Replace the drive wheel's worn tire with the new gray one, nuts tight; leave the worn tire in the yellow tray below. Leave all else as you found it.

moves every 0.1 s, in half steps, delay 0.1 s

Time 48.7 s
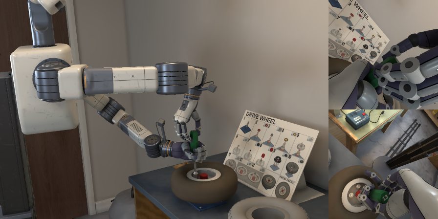C513 R518609611523594525434534433025t515527624i521568626m503567625r488562622l472565609e500542543 L526623599547503412412495453010t508492623i519468583m506467583r491469579l482468571e433599690

R504500499500420498500t501522493i499484495m501491497e500488498
R502500500500464498500t501520494i499485496m501492497
Rt501517495i499487496m501493497
Rt500511497i500490498m501494498
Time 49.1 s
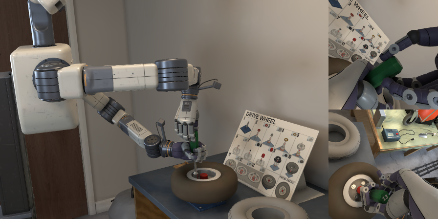C513 R518609611513594531463534414026t515527624i521568625m504567625r488562622l472565609e500541543 L526623599547504412412495453010t508492623i519468583m506467583r491469579l482467571e433600690

hold
R500500500500502500500t500507499i499494499m500497499
R500500500500504500500t500501500i499500500m499500500
R500500502500514500500t500499500i500502500m500502500r500502500l500502500
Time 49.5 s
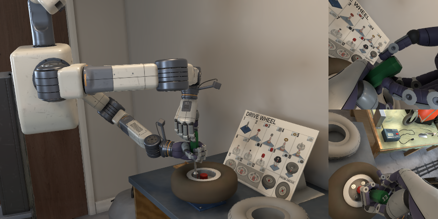C513 R518609611513594531461534414028t515525624i521568626m504567625r488562622l472565609e500541544 L526623599547503412412495453010t508492623i519468583m506467583r491469579l482467571e433599690

R498500501500536500500t500497500i500504500m500505500r500505500l500505500
R498500501500564500500t500494500i500506500m500507500r500511500l500511500
R495500503500594500500i500506500m500505500r500510500l500510500e500508498
R497500503500614500500t500497500i500501500
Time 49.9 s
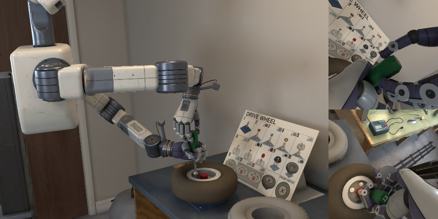C513 R518609612525594523430534437039t515520624i521575626m503574625r488572622l472575610e500543544 L526623599547503412412495453010t508492623i519468583m506467583r491469579l482468571e433600690

R497500505500620500500e500506484
R499500506500622500500t500501500
R499500506500620500500
R500500506500622500500e500498469
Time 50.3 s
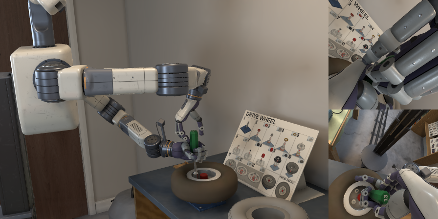C513 R518609612534594496406534510039t515520624i521574626m504574625r488574622l472577609e500544540 L526623599547503412412495453010t508492623i519468583m506467583r491469579l482467571e433600690

R501500504500622500500
R503500505500624500500
R503500503500622500500l501500500e497488462
R505500503500620500500
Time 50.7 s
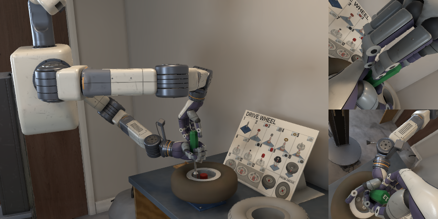C513 R518609612519594472446534577039t515520624i521574626m504574625r488574622l472577609e500543533 L526623599547504412412495453010t508492623i519468583m506467583r491469579l482467571e433600690

R506500501500620500500
R506500501500620500500e496476474
R506500501500620500500
R506498500500618500500e498464493
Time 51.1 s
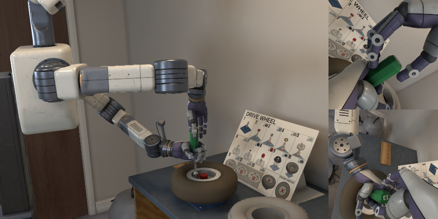C513 R519609612492594466520535592039t515520624i521574626m504574625r488574622l473577609e499538528 L526623599547504412412495453010t508492623i519468583m506467583r491469579l482467571e433599690

R505500497500618500500
R505498497500618500500
R503502497500618500500
R503500497500620500500e501486519
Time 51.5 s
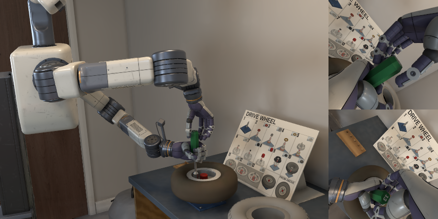C513 R518609612470594483581535547039t515520624i521574626m504574625r488574622l473577609e499534529 L526623599547503412412495453010t508492623i519468583m506467583r491469579l482468571e433599690

R503500495500622500500
R501500494500622500500e502488532
R497500495500622500500
R497500495498622500500
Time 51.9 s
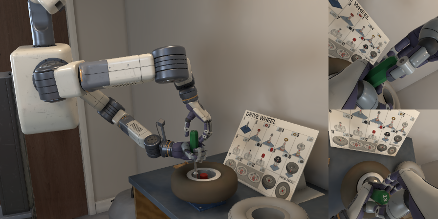C513 R519609612467594511589535471039t515520624i521574626m504574625r488574622l473577609e499532534 L526623599547503412412495453010t508492623i519468583m506467583r491469579l482467571e433600690

R497500495500622502500e503506538
R497500495500622502500
R497500495500622500500
R494502499498608500500e501514527
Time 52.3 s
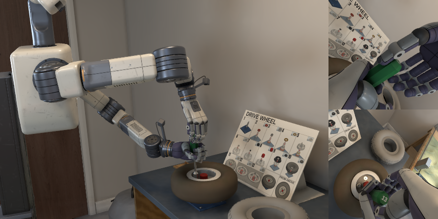C513 R518609611486594532536535414039t515520624i521574626m504574625r488574622l473577609e500534540 L526623599547503412412495453010t508492623i519468583m506467583r491469579l482467571e433600690

R496500499498564500500
R498500500500524500500
hold
hold
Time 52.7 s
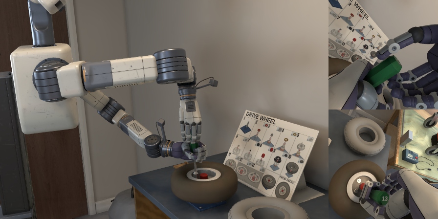C513 R518609611496594534510535407039t515520624i521574626m504574625r488574622l473577609e500535542 L526623599547503412412495453010t508492623i519468583m506467583r491469579l482468571e433599690

R500500500500494500500t500503500i500497500m500498500r500497500l500499500
R502500500500488500500t500505500i500494500m500495500r500494500l500491500
R502500500500472500500t500505500i500494500
R504500501500450500500t500505500i500494500m500495500r500494500l500496500
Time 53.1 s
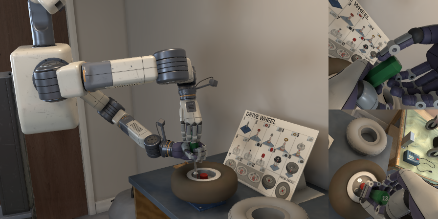C513 R518609612493594534519535408031t515523625i521569626m504570625r488569622l473570609e500535542 L526623599547503412412495453010t508492623i519468583m506467583r491469579l482468571e433599690

R504500501500420500500t500500499i500499499m500495500l500498500e499486487
R505500503500394500500t501509498i500494498m500499499r500495500l500496500
R505500505500380500500t502526492i499486496m501496498
R503500505500378500500t504539484i499479493m501492496e498492468
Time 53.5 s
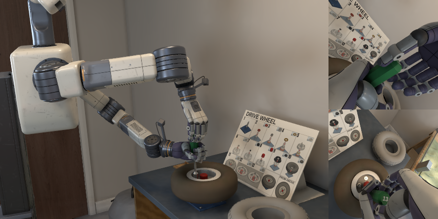C513 R519609612473594522571535439027t515526624i521568625m504568625r488564622l473566610e499533538 L526623599547503412412495453010t508492623i519468583m506467583r491469579l482467571e433599690

R500500506502378500500t504538483i499477492m501490496
R500500506502378500500i499476492m501488496
R498500508502378500500t504538482i499474490m501486495e497504464
R494500507502378500500t503534485i499476492m501487496e497502472
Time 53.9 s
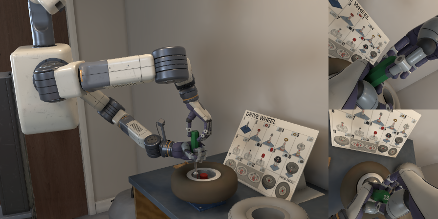C513 R519609612466594495593534513025t516529624i522569625m504570625r488563622l473565609e499532531 L526623599547504412412495453010t508492623i519468583m506467583r491469579l482467571e433599690

R493500504500378502500t502530488i499479493m500488496
R493500504500378502500t502526490i498481494m500489496
R493502502500378502500t502523492i498482495m500490497
R494500500501382502500t502521493i498484495m501491497e502524500
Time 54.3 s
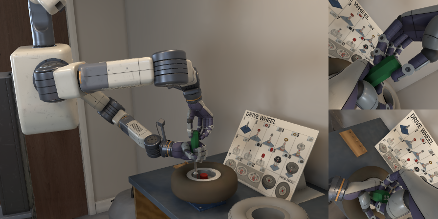C513 R519609612482594471552534578026t515528624i521568625m504569625r488563622l473565609e499536528 L526623599547503412412495453010t508492623i519468583m506467583r491469579l482467571e433600690

R492500500500382502500t502520494i499484496
R492502500500382502500t502519494i499485496m501492497
R492502498500378502500t502519494
R495500497500376502500m500493498e504522532
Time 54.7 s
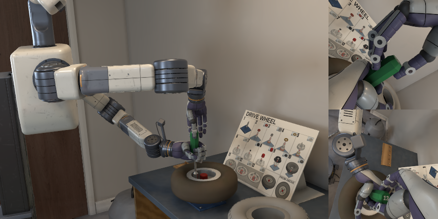C513 R518609612508594468477533591026t515527624i521568626m504569625r488563622l473565609e499541530 L526623599547503412412495453010t508492623i519468583m506467583r491469579l482468571e433600690

R497500495498376500500t503523492i499484495m500492497
R497500495499376498500t503525491i499483495m500491497
R497500495500376500500t503526491i499482495e501506535
R498500493500378500500m501491497
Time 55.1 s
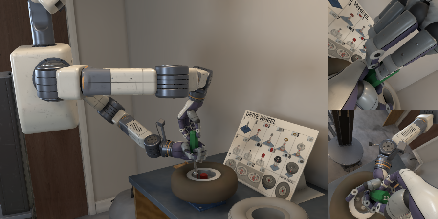C513 R518609612530594485416533543026t515528624i521568625m503569625r488563622l473565609e500544536 L526623599547503412412495453010t508492623i519468583m506467583r491469579l482467571e433599690

R501500494500378498500
R503500495500378498500t503525491e502492533
R503500495499378498500
R503500495499378498500t503523492i499484495m501492497
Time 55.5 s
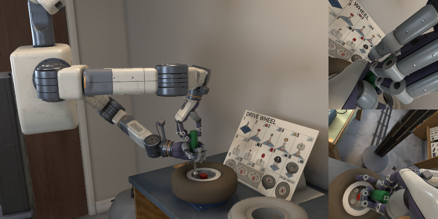C513 R518609611531594513412533466026t515528624i522568626m504569625r488563622l473565609e500543542 L526623599547503412412495453010t508492623i519468583m506467583r491469579l482467571e433600690

R505500497500378498500e499484510
R507500498500384498500
R504500499500418498500t502522493
R502500500500464500500
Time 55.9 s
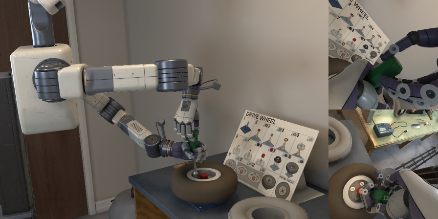C513 R518609611514594531459534415026t515528624i522568626m504569625r488563622l473565609e500541544 L526623599547504412412495453010t508492623i519468583m506467583r491469579l482468571e433600690

hold
hold
hold
hold
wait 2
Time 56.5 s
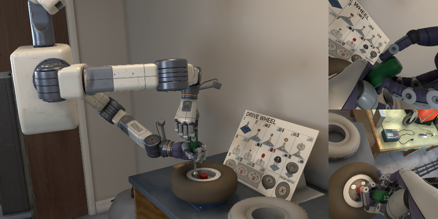C513 R518609611513594531462533414026t514527624i522567625m504569625r488563622l473565609e500541544 L526623599547504412412495453010t508492623i519468583m506467583r491469579l482468571e433600690

hold
Rt504522493
Rt502514497i499491498m500495499
R500500500502502499500t500502500i500498500m500499500
R498500500502512499500t500498500i500502500m500502500r500502500l500502500
R498500500500534500500t500497500i500504500m500504500r500504500l500504500
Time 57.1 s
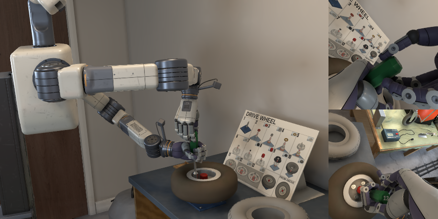C513 R518609612514594531461534415028t514526625i522568626m504569625r488563622l473565609e500541543 L526623599547503412412495453010t508492623i519468583m506467583r491469579l482468571e433600690

R498500501500560500500t500494500i500506500m500507500r500510500l500510500e500502500
R497502503500590500500i499505500r500510500l500510500
R497500505500612500500i499502500m500501501
R497500505500622502500t501499500e500512485
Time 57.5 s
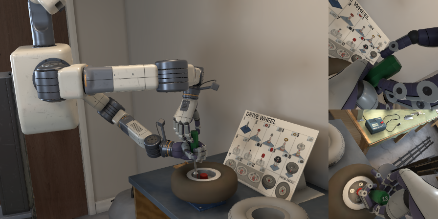C513 R518609612527594521426534442040t514520624i521574626m504576625r488573622l473575610e500543543 L526623599547503412412495453010t508492623i519468583m506467583r491469579l482467571e433600690

R499500506500622500500m500498500
R499500504500620500500e499502471
R499500506500622500500
R500498506500622500500e499496465
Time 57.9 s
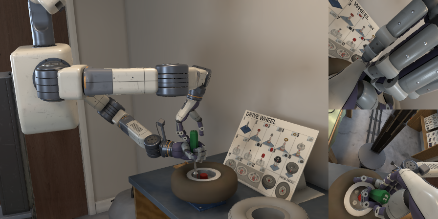C513 R518609612534594494408534517039t515520624i521574626m504574625r488575622l473577610e500544538 L526623599547504412412495453010t508492623i519468583m506467583r491469579l482467571e433599690

R503502505500624500500
R505500503500622500500e499486465
R505500503500622500500
R506498501500622500500
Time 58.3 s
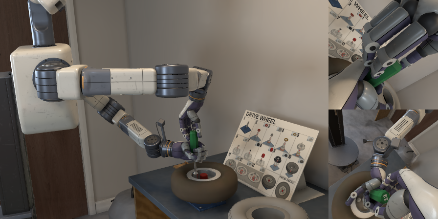C513 R518609612517594470452535581039t515520624i521574626m504574625r488575622l473577610e499542532 L526623599547503412412495453010t508492623i519468583m506467583r491469579l482468571e433600690

R506498501500622500500e496472474
R504500501500620500500
R504500499500618500500
R505500497500618500500e498474493
